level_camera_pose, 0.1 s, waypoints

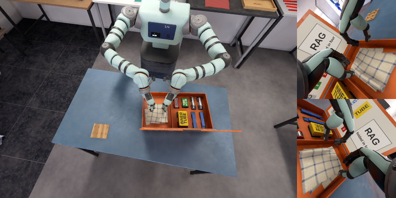R 26 769 381, 1 100 -4, 43 -4 -90, 22, tips 13 22 105, 18 57 106, 4 57 105. L 118 769 380, -1 100 -3, 45 4 89, 22, tips 13 -22 105, 18 -57 106, 3 -57 106. Base. Camera 879, 2 87 49, 100 -2 0
R507692345501600496543496410022t500500500i500500500m500500500 L530692345499600497545504589022t500500500i500500500m500500500 B500500500

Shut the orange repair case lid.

R507690353501600497543497410023 L530690353499600498545503589022m500499500 B500501500
